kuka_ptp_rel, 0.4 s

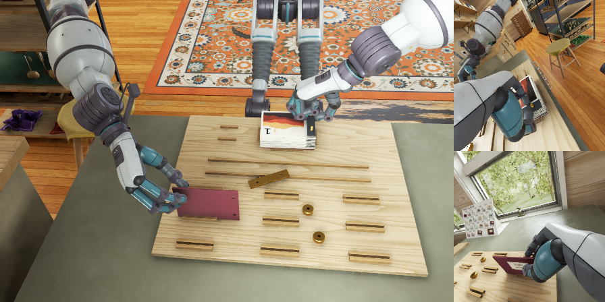R joints 110 56 -95 84 -55 22 -163, 882 -230 102, 1 77 -64, 100 -1 0, 20, tips 21 38 153, 30 78 155, 5 78 154. L joints 137 46 -126 118 112 -28 -38, 587 60 58, 1 -2 -100, -2 100 -3, 5, tips 24 -39 133, 27 -75 135, 9 -55 79. Torso joints 369. Base. Camera 1431 -30 772, -71 -11 -70, -11 99 -5

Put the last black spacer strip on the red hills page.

R: PTP_REL {A1 0.03, A2 0.03, A3 -0.02, A4 0.06, A5 -0.03, A6 -0.02, A7 0.04}
R: GRIP(10.2)
R: SET_thumb({thumb_x -0.2, thumb_y 5.1, thumb_z 0.0})
R: SET_index({index_x 0.0, index_y -5.8, index_z 0.0})
R: SET_middle({middle_x 0.0, middle_y -5.1, middle_z 0.0})
L: PTP_REL {A1 0.04, A2 0.01, A3 -0.02, A4 0.05, A5 -0.04, A6 0.02, A7 0.05}
L: GRIP(3.2)
L: SET_thumb({thumb_x -1.1, thumb_y 7.9, thumb_z 3.1})
L: SET_index({index_x -1.0, index_y -7.4, index_z 3.5})
L: SET_middle({middle_x 0.0, middle_y -1.0, middle_z 0.1})
